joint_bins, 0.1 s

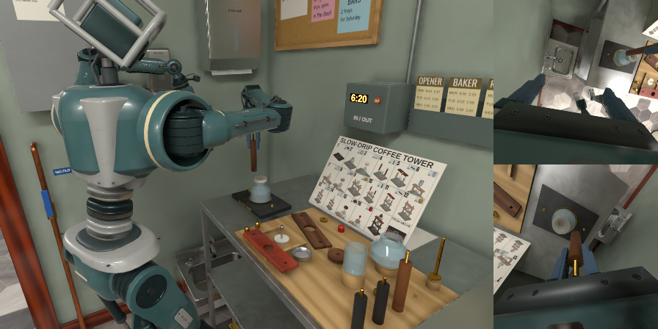R joints 88 14 -81 66 -95 97 -144, 555 -59 239, 0 0 -100, -29 96 0, 24. L joints 136 45 -130 97 -60 65 -164, 511 226 349, 24 -19 -95, -40 -91 8, 110. Torso joints 443. Base. Camera -385 -722 566, 76 56 -33, 59 -81 -2

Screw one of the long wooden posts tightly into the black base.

122 120 124 116 125 121 122 30 128 128 128 128 128 128 128 255 128 128 128 128
